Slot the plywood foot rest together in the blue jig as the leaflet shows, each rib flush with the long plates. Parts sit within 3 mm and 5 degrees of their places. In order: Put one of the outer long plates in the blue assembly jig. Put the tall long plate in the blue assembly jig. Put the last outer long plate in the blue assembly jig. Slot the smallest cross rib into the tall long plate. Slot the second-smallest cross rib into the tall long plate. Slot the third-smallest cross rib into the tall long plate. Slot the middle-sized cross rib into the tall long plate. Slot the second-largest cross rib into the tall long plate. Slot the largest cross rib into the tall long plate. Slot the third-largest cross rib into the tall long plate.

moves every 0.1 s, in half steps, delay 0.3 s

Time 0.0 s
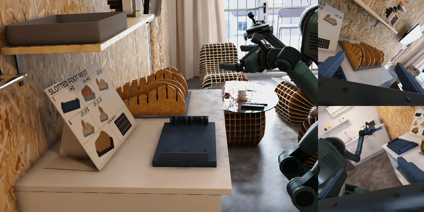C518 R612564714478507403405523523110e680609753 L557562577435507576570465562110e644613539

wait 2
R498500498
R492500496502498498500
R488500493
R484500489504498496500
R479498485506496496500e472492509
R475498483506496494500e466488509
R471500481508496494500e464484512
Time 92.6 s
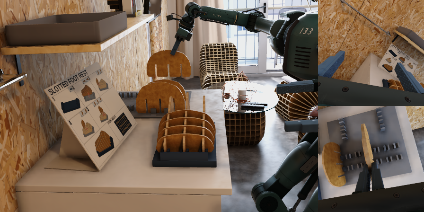C518 R508576690453588508513499599006e605547702 L558562437401507515512465593110e644616467

R513488392498498499500
R513488392
R513488392e454458472
R510488390
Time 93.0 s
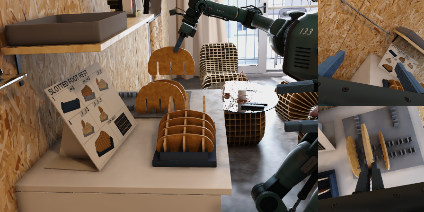C518 R512569664453588508514499599006e597541699 L558562437401507515512465593110e644616467

R512490390
R513492392498498499500
R513490392
R512488390e444454439
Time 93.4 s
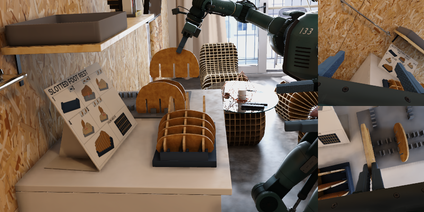C518 R514567644453588507513499599006e590534694 L558562437401507515512465593110e644615467

R512488390e446452431
R513488392e449456426
R513486392
R511484394
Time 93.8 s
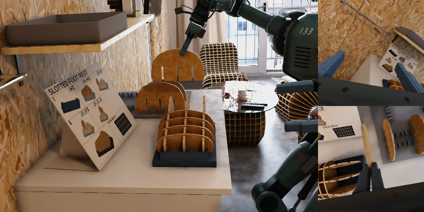C518 R517565617454589506512500599006e575523679 L558562437401507515512465593110e644616467

R513486394
R512488396498498499500
R511498409e475478422
R507512428
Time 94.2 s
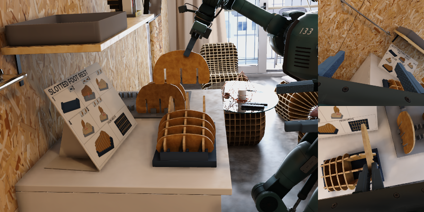C518 R520563597454589506512500599006e567517666 L558562437401507515512465593110e644616467

R505528453
R504538472
R502526489
hold
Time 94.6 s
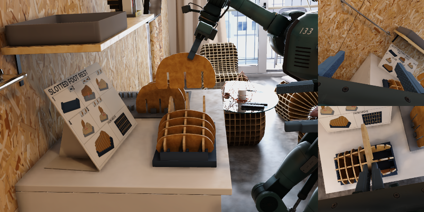C518 R522562578455589505512501599006e561512649 L558562437401507515512465593110e644615467

hold
R499526502
R499554502500502500500
R499570502
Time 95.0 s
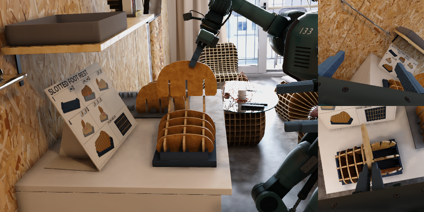C518 R522568574455589504512501599006e559514646 L558562437401507515512465593110e644615467

R500568500
R500562502
R500548500
R500532500
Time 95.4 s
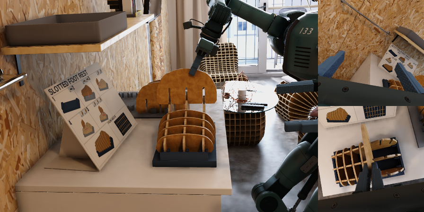C518 R522576574455589505512501599006e556518646 L558562437401507515512465593110e644615467

R500524502
R500522502
R500524502e497506495
R498534500e494508493
